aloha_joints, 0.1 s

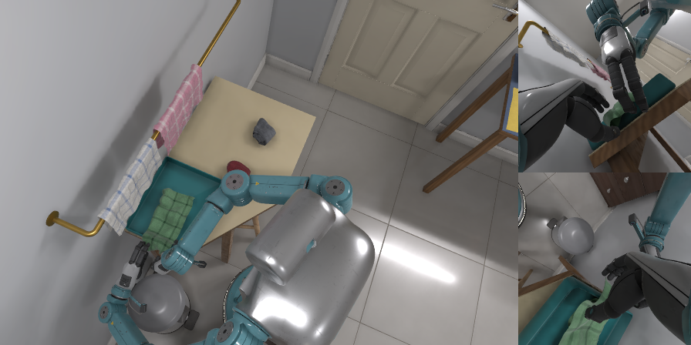R joints 80 -18 -94 75 45 -85 -2, 438 139 835, 43 -54 -72, 15 84 -53, 72, tips 15 3 124, 22 90 126, 4 90 126. L joints 40 39 -52 57 -8 75 55, 504 181 832, 25 -89 -37, -10 36 -93, 42, tips 15 -18 125, 21 -75 125, 4 -75 125. Torso joints 258. Base. Camera 122 270 2213, 16 -38 -91, -82 -57 10
[0.696, 0.689, -0.901, 0.990, -0.135, 1.316, 0.967, 0.44, 0.015, -0.018, 0.125, 0.021, -0.075, 0.125, 0.004, -0.075, 0.125, 1.393, -0.311, -1.637, 1.303, 0.783, -1.483, -0.042, 0.75, 0.015, 0.003, 0.124, 0.022, 0.090, 0.126, 0.004, 0.090, 0.126, 0.258, 0.000, 0.000, 0.000]

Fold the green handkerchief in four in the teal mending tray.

[0.695, 0.677, -0.903, 1.012, -0.140, 1.282, 0.964, 0.44, 0.015, -0.018, 0.125, 0.021, -0.076, 0.125, 0.004, -0.075, 0.125, 1.396, -0.275, -1.635, 1.344, 0.783, -1.487, -0.039, 0.75, 0.015, 0.003, 0.124, 0.021, 0.090, 0.126, 0.004, 0.090, 0.125, 0.258, 0.000, 0.000, 0.000]
